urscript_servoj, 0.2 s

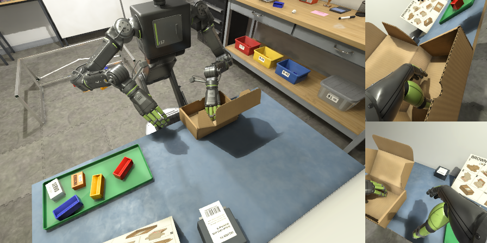R joints 40 59 -27 111 72 -69 38, 498 -244 184, -2 42 -91, 100 9 2, 96, tips 15 -12 123, 21 106 124, 4 106 125, -12 107 121, -28 104 102. L joints 31 20 -47 107 18 -68 15, 499 23 29, 23 1 -97, -78 60 -18, 72, tips 15 -5 126, 21 -91 128, 4 -94 126, -13 -95 121, -28 -96 106. Torso joints 404. Base. Camera 1061 -405 760, -61 29 -74, 47 88 -4
servoj([0.7020, 1.0316, -0.4749, 1.9302, 1.2627, -1.1977, 0.6559]) # right
rq_move(0) # right
set_thumb([0.015, -0.012, 0.123]) # right
set_index([0.021, 0.106, 0.124]) # right
set_middle([0.004, 0.106, 0.125]) # right
set_ring([-0.012, 0.107, 0.121]) # right
set_little([-0.028, 0.104, 0.102]) # right
servoj([0.5368, 0.3531, -0.8124, 1.8726, 0.3106, -1.1832, 0.2580]) # left
rq_move(63) # left
set_thumb([0.015, -0.005, 0.126]) # left
set_index([0.021, -0.091, 0.128]) # left
set_middle([0.004, -0.094, 0.126]) # left
set_ring([-0.013, -0.095, 0.121]) # left
set_little([-0.028, -0.096, 0.106]) # left
set_torso([0.404])
set_base([0.000, 0.000, 0.0000])

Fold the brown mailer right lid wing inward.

servoj([0.6329, 1.1843, -0.4344, 1.9440, 1.4305, -1.1818, 0.2726]) # right
set_index([0.021, 0.105, 0.124]) # right
set_little([-0.028, 0.105, 0.103]) # right
servoj([0.4727, 0.1672, -0.8242, 1.8408, -0.1413, -1.3698, 0.6960]) # left
rq_move(84) # left
set_thumb([0.016, -0.017, 0.126]) # left
set_index([0.021, -0.091, 0.127]) # left
set_middle([0.004, -0.089, 0.126]) # left
set_little([-0.027, -0.096, 0.107]) # left
set_base([0.000, 0.000, -0.0001])
